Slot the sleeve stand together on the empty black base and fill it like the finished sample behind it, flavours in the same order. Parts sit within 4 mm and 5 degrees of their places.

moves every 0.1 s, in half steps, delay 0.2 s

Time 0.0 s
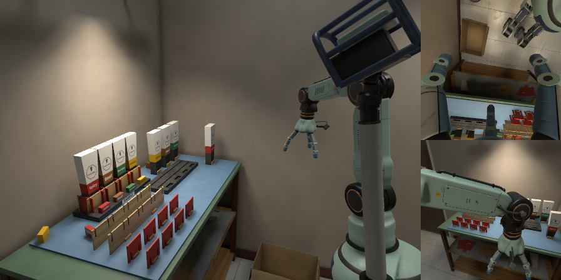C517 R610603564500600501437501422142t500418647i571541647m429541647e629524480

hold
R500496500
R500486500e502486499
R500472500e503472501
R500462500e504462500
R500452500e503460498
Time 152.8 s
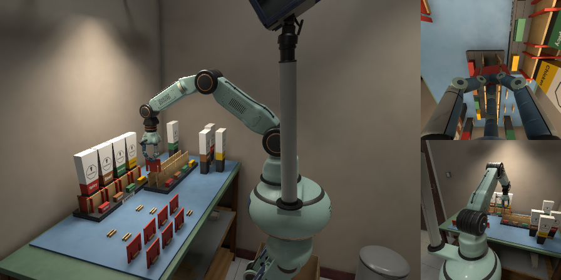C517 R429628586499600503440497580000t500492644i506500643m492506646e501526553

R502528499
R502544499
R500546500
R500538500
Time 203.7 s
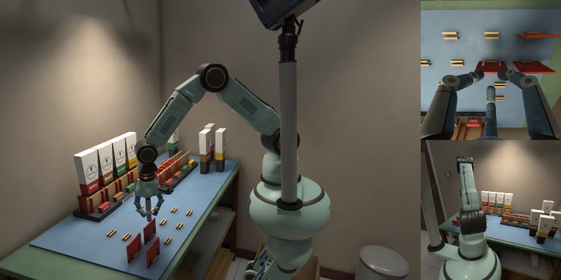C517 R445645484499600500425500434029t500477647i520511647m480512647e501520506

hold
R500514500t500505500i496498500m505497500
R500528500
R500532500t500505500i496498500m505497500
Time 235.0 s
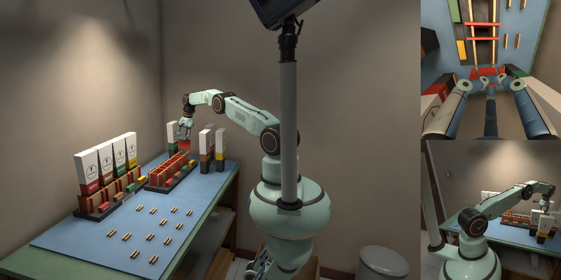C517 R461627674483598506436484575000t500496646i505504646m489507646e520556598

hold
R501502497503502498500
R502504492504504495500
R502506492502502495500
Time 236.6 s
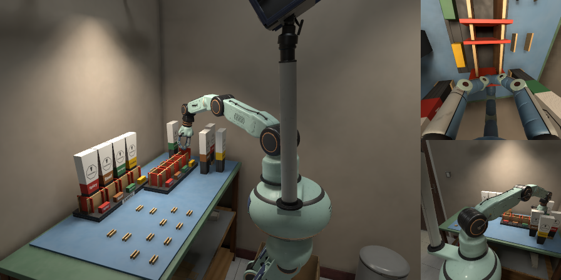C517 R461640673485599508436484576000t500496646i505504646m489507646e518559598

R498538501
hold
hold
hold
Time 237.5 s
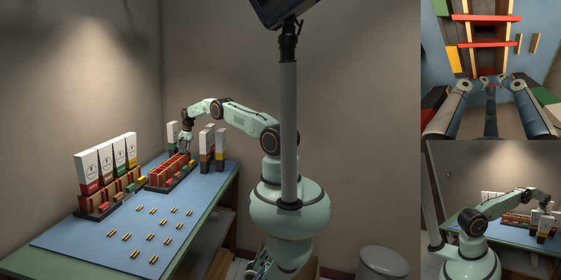C517 R460647673485599508436484576004t500492646i506504646m488508646e517563599

Rt500497502i504503501m495502501
Rt500496502i505504501m498501501
Rt500495502i506505502
Rt500495502i506506503
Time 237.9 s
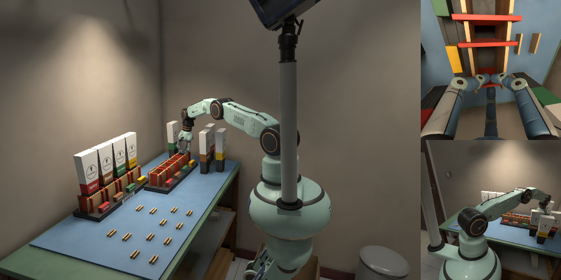C517 R461647673485599508436484576012t500489647i508504646m480512646e517563599

Rt500495502i506506504
Ri504505504
Rt500496501i502504503
hold
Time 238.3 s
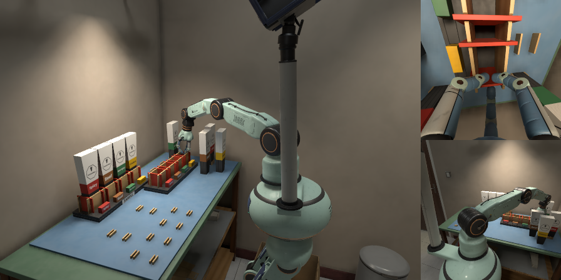C517 R460647673485599508436484576014t500487647i509505648m481512646e517563599

Rt500497501i501504502
R500494500t500498500i501504501
R500478500t500499500i501504500
R498472501i501502499
Rt500502500i500498499m500500501
R500496500i499497499
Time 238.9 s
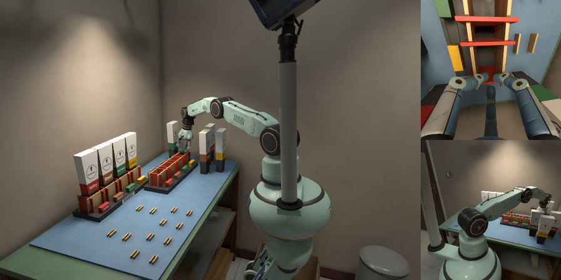C517 R460643673485599508436484576016t500486647i509508648m481512646e518561598

hold
hold
hold
R500490500t500486500i514507500m497501500
R500476500501498502500t500477500i524513500m487507500
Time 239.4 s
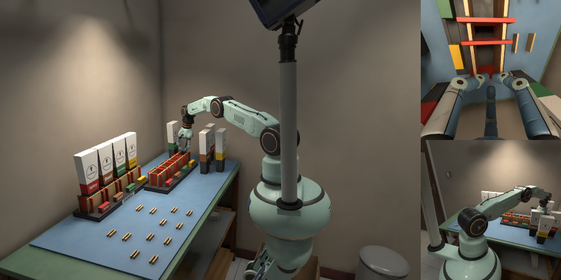C517 R460643673485599508436484576014t500488647i509506647m481512647e518561598

R499444503506492503500t500466500i532518500m477513500
R498412508514484508500t500463500i534520500m470517500
R494392517526474513500t500467499i532518499m470517499
R487390526537464516500t500477499i521512499m479512499
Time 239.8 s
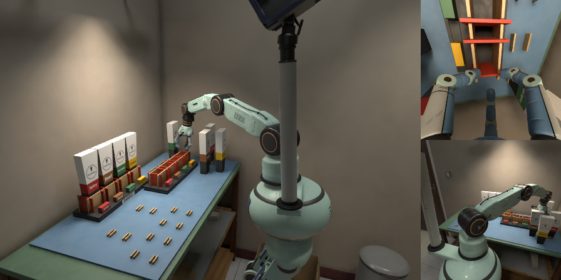C517 R460634674483598511434480572065t500459648i534520647m465520647e519551596

R475400537546458516500
R464418546549458514500
R449442556547460510500
R437458563549464509500
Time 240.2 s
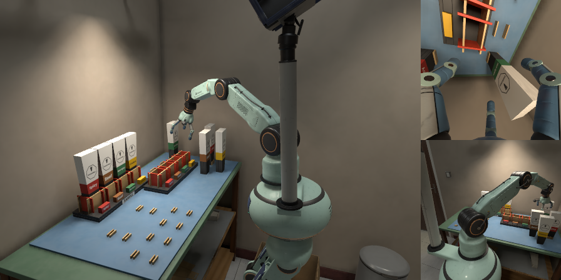C517 R456612681467589531421456543123t500430647i560534647m440535647e523535590

R437480556542472506500
R447494544534480504500
R466510526518488504500t500501500
R485518513
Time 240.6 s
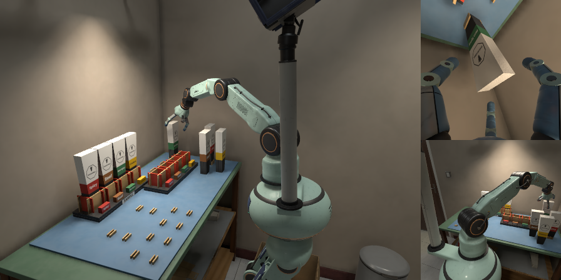C517 R443603693454574548417444506124t500429647i560535647m440535647e520542593

R496514505
hold
hold
hold
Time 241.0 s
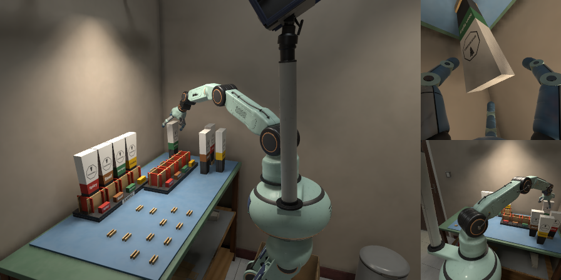C517 R440606696451571550418443500123t500430647i560535647m440535647e519546594

R495520507t500506500i495497500m505497500
R490540515499500498500t500512500i490494500m510494500
R487546517i490494500m510494500
R489538513t500507500i490494500m510494500
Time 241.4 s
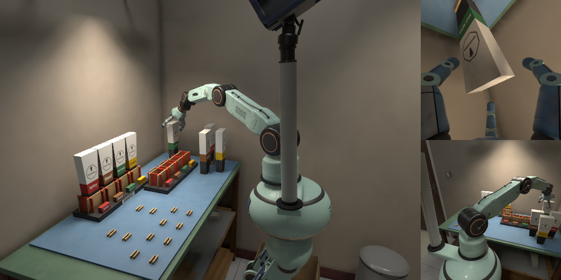C517 R439609697451571550418443501117t500434647i558533647m442533647e518551596

R498524504t500504500i490494500m511494500
R504508500t500504500i490494500m511494500
Rt500506500i490494500m510494500
R502500499t500508500i490494500m510494500
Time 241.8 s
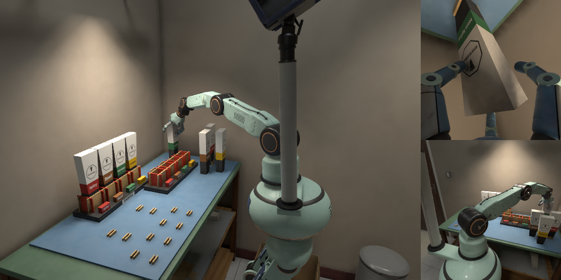C517 R438615699451572550417444501090t500444647i545526647m455526647e518557597

Rt500508500i489494500m499500500
Rt500496500i489494500m498501500
Rt500502499i498499499m504497499
Rt500509499i496497498m514491497
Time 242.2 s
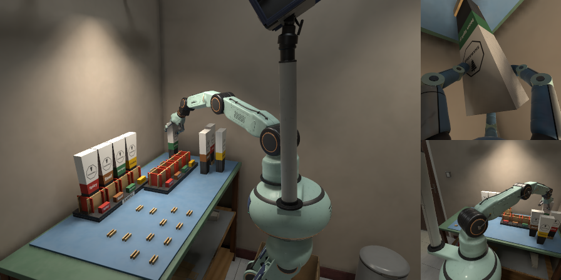C517 R438615699451572550417444501074t500449647i534520647m461523647e518556597

Rt500516498i493495497m519488495
Rt500516498i489493496m516488496
Rm511489497
Rt500516498i492495498m507489498
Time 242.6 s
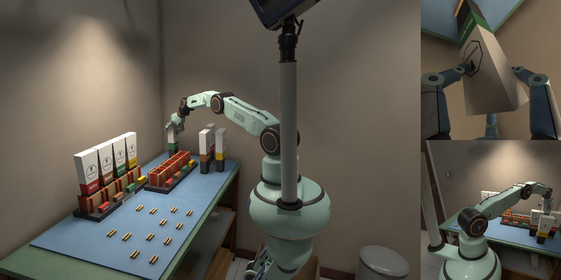C517 R438615699452572550417444501065t500450646i529517645m469521645e518556597

Ri494495499
Rt500515498i495495499m506489498
R498500501501502502500
R498492501501508502500
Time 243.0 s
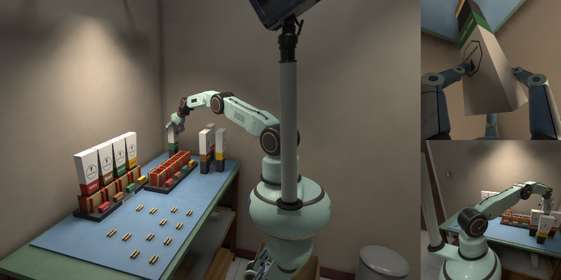C517 R438615699452572550417445501063t500449646i527516645m470519644e518556597

R497484502499512503500i496494498m506489498
R499476503
R501474502i495496499m504490499
R504480500502500499500
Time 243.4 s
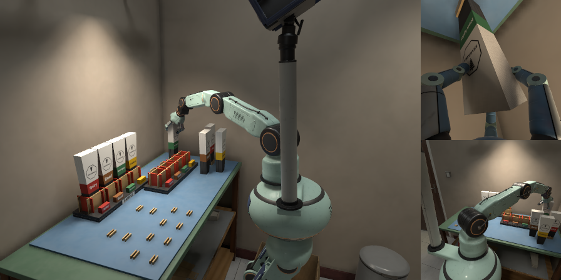C517 R438613699455573552417445506061t500449646i528513644m470517644e517555596

R510490497500498496500
R511494496497498495500t500517498i497497499m504491498
R514496497497498495500
R516496496498498492500
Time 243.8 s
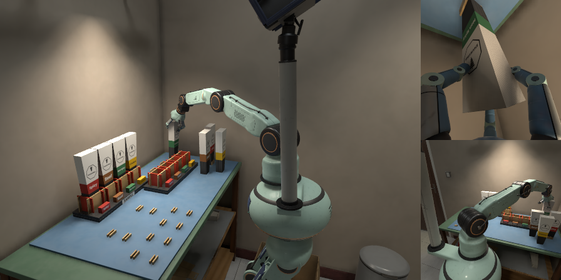C517 R440610698458575551415448506059t500451646i527513645m470514645e517553596

R518494495498498492500t500519497i492493498m510491498
R517494493498498492500t500519497i491492498
R518494495497496490500
R519494494496496489500i492490497m507494498
